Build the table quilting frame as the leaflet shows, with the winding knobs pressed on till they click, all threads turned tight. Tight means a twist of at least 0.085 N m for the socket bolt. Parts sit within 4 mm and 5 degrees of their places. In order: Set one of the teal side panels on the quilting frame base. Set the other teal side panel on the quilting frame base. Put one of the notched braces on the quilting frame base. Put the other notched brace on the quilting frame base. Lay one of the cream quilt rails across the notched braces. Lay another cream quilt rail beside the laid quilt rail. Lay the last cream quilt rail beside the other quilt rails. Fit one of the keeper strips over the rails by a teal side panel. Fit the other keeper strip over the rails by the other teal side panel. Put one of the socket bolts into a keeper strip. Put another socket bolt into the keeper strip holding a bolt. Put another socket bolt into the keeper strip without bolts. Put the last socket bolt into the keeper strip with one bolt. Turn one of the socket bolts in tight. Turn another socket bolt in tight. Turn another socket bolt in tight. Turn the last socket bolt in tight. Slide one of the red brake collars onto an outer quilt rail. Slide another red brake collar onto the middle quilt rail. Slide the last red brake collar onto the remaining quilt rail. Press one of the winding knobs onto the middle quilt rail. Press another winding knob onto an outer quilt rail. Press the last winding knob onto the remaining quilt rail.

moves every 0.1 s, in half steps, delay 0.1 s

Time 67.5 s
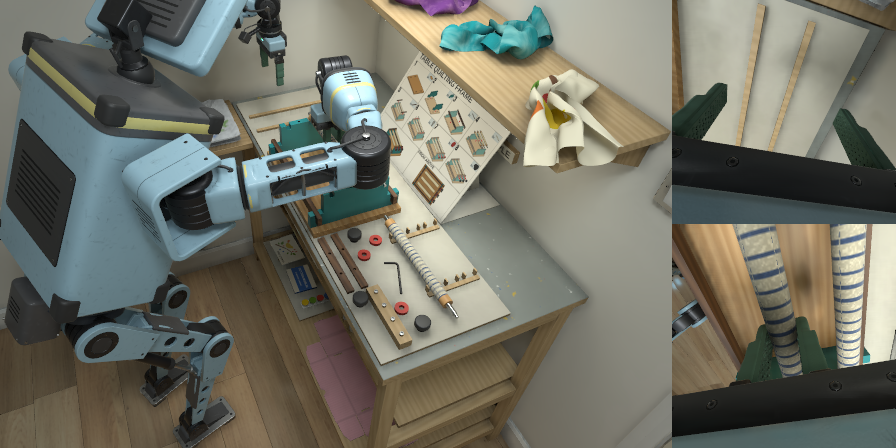C545 R502713526501600496592501540025e516661452 L455708608500600500455500589110e379656596

hold
hold
R500500500
R500504500
R500506500
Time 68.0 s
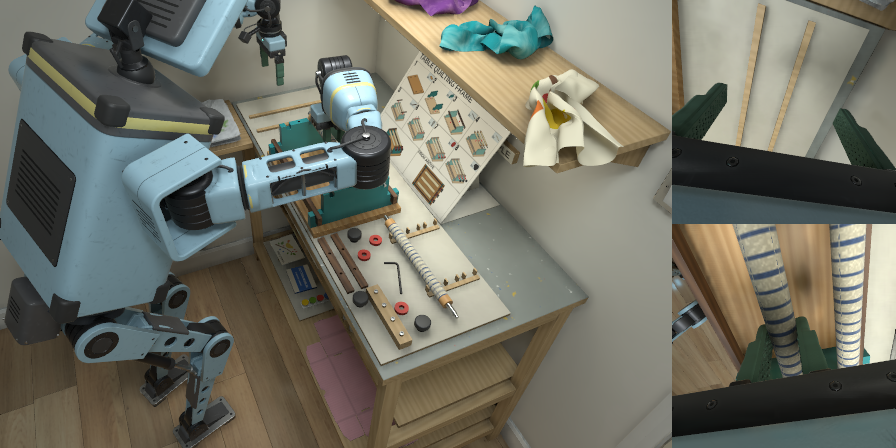C545 R502713526501600497592500540025e516661452 L455708608500600500455500589110e378656596

R500508500
R497506503
R496502507
R497502505
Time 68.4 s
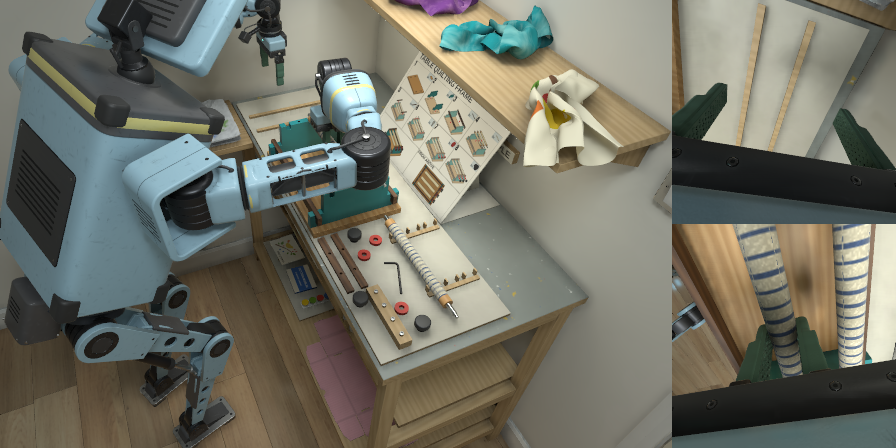C545 R501715527501600497592500540025e515662453 L455708608500600500455500589110e378656596

R498506501502500500500
R500508500503500503500
R500506502505500503500
R500506502
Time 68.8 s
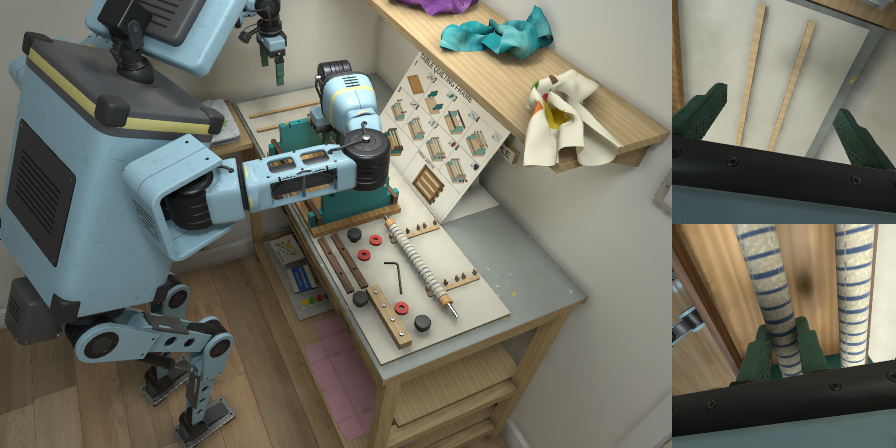C545 R501717527500600499592501540025e516663452 L455708608500600500455500589110e378656596

R500508500
R500510498
R500510498
R500510498
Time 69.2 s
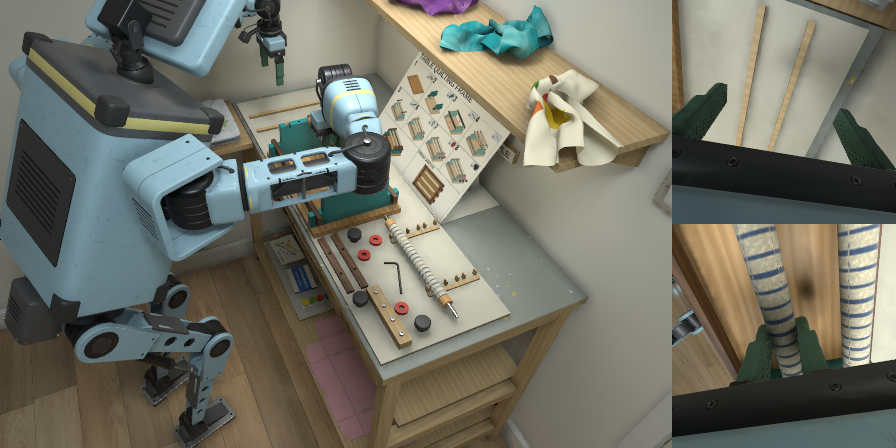C545 R501719527499600499592501540025e516664452 L454708608500600500455500589110e378656596

R500510500
R500508500
hold
hold
R500500500
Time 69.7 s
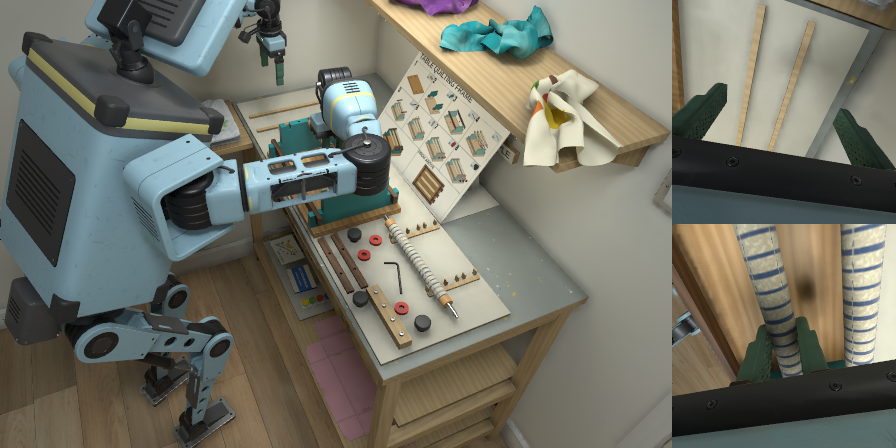C545 R501720527499600499592501540025e516665452 L455708608500600500455500589110e378656596

hold
hold
hold
R500498500
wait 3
R500500500500500500513
hold
hold
